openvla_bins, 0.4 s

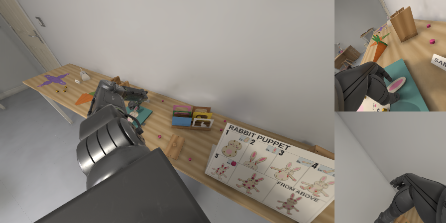R 562 112 60, 27 -53 80, 96 16 -22, 81, tips 13 -10 103, 18 89 104, 3 90 105, -11 90 102, -24 88 86. L -251 -25 914, 4 60 80, 96 19 -19, 20, tips 13 -17 105, 12 -62 105, 5 -37 59, -9 -35 51, -18 -33 47. Base. Head 56 46. Camera 669, 0 -69 -72

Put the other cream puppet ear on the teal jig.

128 128 128 128 128 128 255 128 128 128 128 128 128 128 128 128 128 128 128 128 128 128 134 109 103 128 162 163 64 128 128 128 128 128 128 128 128 129 128 128 130 128 128 129 128 128 128 128 128
